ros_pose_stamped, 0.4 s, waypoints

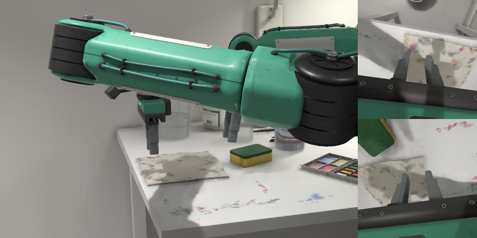R 605 231 102, 0 17 -99, -100 1 0, 30. L 622 416 85, 0 0 -100, 100 0 0, 29. Camera -698 634 516, 94 -20 -26, -22 -98 -3
right_pose: {position: {x: 0.6047, y: 0.2309, z: 0.1024}, orientation: {x: -0.700, y: 0.709, z: 0.060, w: 0.060}}
right_gripper: {position: 0.0295}
left_pose: {position: {x: 0.6216, y: 0.4157, z: 0.0854}, orientation: {x: 0.709, y: 0.706, z: -0.001, w: 0.001}}
left_gripper: {position: 0.0286}

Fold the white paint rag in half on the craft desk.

right_pose: {position: {x: 0.6062, y: 0.2468, z: 0.0952}, orientation: {x: -0.701, y: 0.706, z: 0.070, w: 0.071}}
left_pose: {position: {x: 0.6086, y: 0.4164, z: 0.0895}, orientation: {x: 0.711, y: 0.703, z: -0.004, w: -0.003}}
